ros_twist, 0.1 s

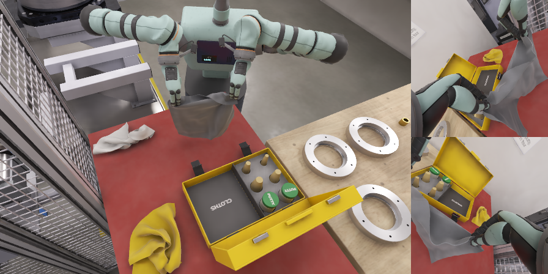R 499 -134 238, 0 0 -100, 99 13 0, 0, tips 11 34 106, 18 43 106, 3 42 107. L 462 48 242, 0 0 -100, -99 13 0, 0, tips 15 -31 105, 18 -43 105, 4 -38 105. Base. Camera 1039 -32 792, -59 0 -81, -5 100 3

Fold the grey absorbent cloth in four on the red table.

right_twist: {linear: {x: 0.076, y: -0.012, z: 0.109}, angular: {x: 0.02, y: 0.04, z: 0.08}}
right_gripper: {position: 0.000}
right_thumb: {thumb_x: 0.000, thumb_y: 0.000, thumb_z: 0.000}
right_index: {index_x: 0.000, index_y: 0.000, index_z: 0.000}
right_middle: {middle_x: 0.000, middle_y: 0.000, middle_z: 0.000}
left_twist: {linear: {x: -0.024, y: -0.013, z: 0.104}, angular: {x: 0.00, y: 0.01, z: 0.46}}
left_gripper: {position: 0.000}
left_thumb: {thumb_x: 0.000, thumb_y: 0.000, thumb_z: 0.000}
left_index: {index_x: 0.000, index_y: 0.000, index_z: 0.000}
left_middle: {middle_x: 0.000, middle_y: 0.000, middle_z: 0.000}
cmd_vel: {linear: {x: 0.000, y: 0.000}, angular: {z: 0.00}}
